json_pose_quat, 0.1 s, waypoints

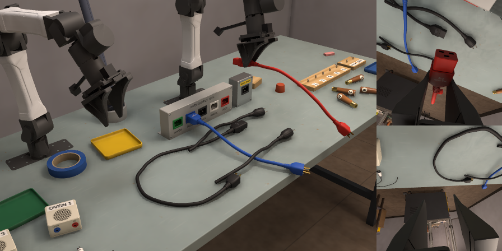R 363 -189 211, 55 20 -81, -34 94 0, 52. L 353 317 222, 32 -10 -94, -20 97 -17, 33. Camera 1220 -617 713, -68 54 -49, 63 78 -3
{"right": {"position": [0.363, -0.189, 0.211], "rotation": [0.303, -0.163, 0.937, 0.055], "gripper": 0.052}, "left": {"position": [0.353, 0.317, 0.222], "rotation": [0.158, -0.111, 0.979, -0.070], "gripper": 0.033}}

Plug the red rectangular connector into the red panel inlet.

{"right": {"position": [0.363, -0.190, 0.211]}, "left": {"position": [0.353, 0.330, 0.179], "rotation": [0.141, -0.092, 0.985, -0.022], "gripper": 0.028}}
